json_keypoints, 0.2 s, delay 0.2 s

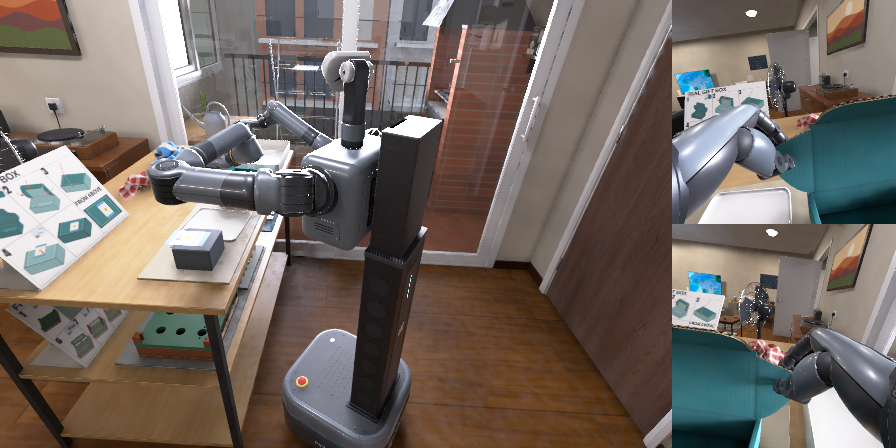R 749 -262 185, 12 62 -78, 91 25 33, 3, tips 17 36 124, 24 55 125, 6 57 124, -13 52 121. L 612 0 180, 57 -25 -79, -73 -60 -33, 2, tips 17 -36 124, 24 -54 125, 6 -54 125, -13 -53 121. Base. Camera -350 802 679, 41 -75 -52, -87 -50 4
{"right": {"points": [735.6, -335.9, 278.0, 738.8, -264.6, 180.8, 760.1, -258.8, 188.6], "thumb": [16.9, 36.2, 123.6], "index": [24.2, 54.9, 125.1], "middle": [5.6, 57.3, 124.4], "ring": [-13.0, 51.8, 121.5]}, "left": {"points": [544.3, 29.4, 274.8, 604.4, -6.9, 176.9, 620.2, 6.1, 184.1], "thumb": [17.2, -36.0, 123.7], "index": [24.1, -54.0, 125.0], "middle": [5.6, -54.2, 124.9], "ring": [-13.1, -53.1, 121.4]}, "base": [0.0, 0.0, 0.000]}

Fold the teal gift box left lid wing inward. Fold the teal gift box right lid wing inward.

{"right": {"points": [731.0, -333.3, 278.4, 734.7, -263.4, 180.5, 754.0, -259.9, 185.8], "thumb": [17.5, 41.6, 122.6], "index": [23.6, 48.5, 123.7], "middle": [5.6, 55.2, 124.3], "ring": [-13.0, 48.0, 120.9]}, "left": {"points": [542.3, 22.6, 274.5, 602.4, -11.7, 175.9, 616.1, 1.8, 181.6], "thumb": [18.1, -45.2, 120.5], "index": [23.2, -44.6, 122.5], "middle": [5.6, -52.1, 123.1], "ring": [-12.2, -48.0, 121.3]}, "base": [-0.2, 0.0, 0.000]}
